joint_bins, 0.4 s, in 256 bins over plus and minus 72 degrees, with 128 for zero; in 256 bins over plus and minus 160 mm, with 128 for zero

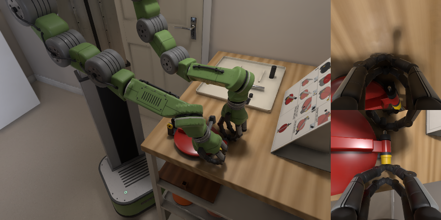R joints -27 38 28 15 43 -77 10, 616 165 31, 10 41 -90, 82 47 31, 0, tips 18 -5 146, 18 4 147, -18 4 146, -18 -6 146. L joints 11 11 29 62 44 -128 -136, 550 295 16, 0 2 -100, 98 18 0, 0, tips 18 6 146, 18 -7 146, -18 -15 146, -18 16 146. Torso joints 803. Base. Camera 968 -202 671, -68 35 -64, 51 86 -7

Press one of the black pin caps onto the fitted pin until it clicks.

128 128 128 128 128 128 128 0 128 128 128 128 128 128 128 128 128 128 128 128 128 128 130 128 129 126 129 0 128 129 128 128 127 128 128 128 128 128 128 128 128 128 128 128
